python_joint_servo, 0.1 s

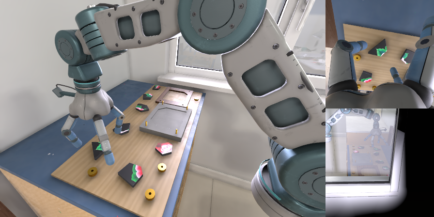R joints -7 20 37 74 0 66 122, 693 -86 75, 4 -1 -100, -71 -71 -2, 98, tips 0 -57 158, 124 0 138, 0 60 158, -124 0 138. Torso joints 528. Base. Camera 440 227 393, 14 -85 -51, -98 -19 4
arm.servo_j([-0.128, 0.350, 0.651, 1.286, 0.004, 1.159, 2.132])
arm.gripper.move(0.098)
arm.move_thumb(0.000, -0.057, 0.158)
arm.move_index(0.124, 0.000, 0.138)
arm.move_middle(0.000, 0.060, 0.158)
arm.move_ring(-0.124, 0.000, 0.138)
torso.move(0.528)
base.move(0.000, 0.000, 0.000)

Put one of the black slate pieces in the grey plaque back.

arm.servo_j([-0.109, 0.332, 0.760, 1.176, -0.014, 1.204, 2.254])
arm.gripper.move(0.077)
arm.move_thumb(0.000, -0.045, 0.158)
arm.move_middle(0.000, 0.048, 0.158)
